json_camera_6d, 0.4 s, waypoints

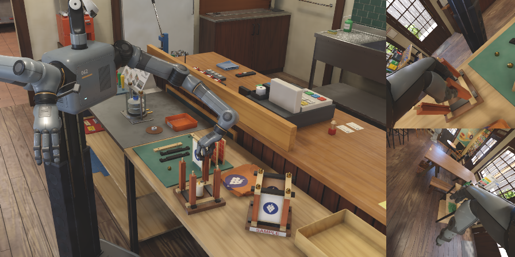R -406 63 1187, -2 90 44, 17 44 -88, 96, tips 17 -13 122, 29 106 123, 6 107 125, -18 107 121. L 58 131 1894, -1 89 46, 92 -16 35, 19, tips 17 -28 123, 25 -63 125, 6 -63 124, -14 -43 56. Base. Camera 1149, 2 -89 -45
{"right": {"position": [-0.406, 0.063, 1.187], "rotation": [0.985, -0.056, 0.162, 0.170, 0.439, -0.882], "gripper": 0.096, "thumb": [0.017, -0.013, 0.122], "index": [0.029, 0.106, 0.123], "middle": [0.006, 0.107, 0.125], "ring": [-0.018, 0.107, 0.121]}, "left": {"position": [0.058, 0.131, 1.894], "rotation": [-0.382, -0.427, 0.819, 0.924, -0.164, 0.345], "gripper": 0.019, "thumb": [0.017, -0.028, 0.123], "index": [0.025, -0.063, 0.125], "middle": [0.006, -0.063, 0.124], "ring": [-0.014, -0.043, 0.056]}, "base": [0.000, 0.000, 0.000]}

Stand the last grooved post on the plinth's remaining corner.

{"right": {"position": [-0.405, 0.063, 1.187], "rotation": [0.985, -0.054, 0.163, 0.170, 0.438, -0.883], "gripper": 0.096, "thumb": [0.017, -0.013, 0.122], "index": [0.029, 0.106, 0.124], "middle": [0.006, 0.107, 0.125], "ring": [-0.018, 0.107, 0.121]}, "left": {"position": [0.059, 0.133, 1.894], "rotation": [-0.382, -0.428, 0.819, 0.924, -0.164, 0.345], "gripper": 0.004, "thumb": [0.019, -0.045, 0.119], "index": [0.024, -0.053, 0.122], "middle": [0.006, -0.056, 0.121], "ring": [-0.013, -0.043, 0.056]}, "base": [0.000, 0.000, -0.001]}
